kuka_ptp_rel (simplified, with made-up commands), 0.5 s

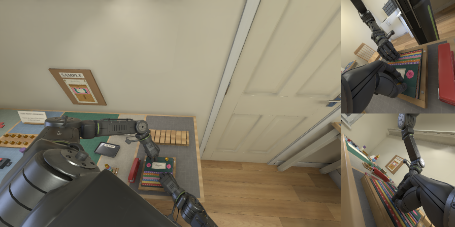R joints 11 9 -75 77 -23 7 36, 270 204 39, 17 62 -76, 20 73 65, 0, tips 8 35 101, 17 36 103, 3 42 106, -10 42 102, -23 40 92. L joints 22 64 -58 91 104 -60 -102, 333 305 52, 0 1 -100, 27 96 1, 8, tips 21 -32 103, 20 -52 105, 6 -53 105, -8 -35 51, -18 -34 46. Torso joints 868. Base. Head 33 46. Camera 118 44 740, 58 38 -72, 54 -84 0

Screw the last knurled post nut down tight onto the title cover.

R: PTP_REL {A1 -0.06, A2 0.11, A3 0.03, A4 0.14, A5 -0.01, A6 0.02, A7 -0.02}
R: SET_thumb({thumb_x 0.0, thumb_y -0.7, thumb_z 0.7})
R: SET_index({index_x -0.3, index_y 0.0, index_z 1.2})
L: PTP_REL {A1 -7.52, A2 7.89, A3 -3.56, A4 12.36, A5 -23.49, A6 34.02, A7 55.76}
L: GRIP(23.0)
L: SET_thumb({thumb_x 0.1, thumb_y 0.7, thumb_z 0.6})
L: SET_index({index_x 0.1, index_y -1.3, index_z 0.1})
L: SET_middle({middle_x 0.1, middle_y -1.0, middle_z -0.2})
L: SET_ring({ring_x 0.0, ring_y 0.3, ring_z 3.7})
L: SET_little({little_x -0.2, little_y 0.0, little_z 1.0})
SET_base({forward 0.3, left 0.0, turn_left -0.06})
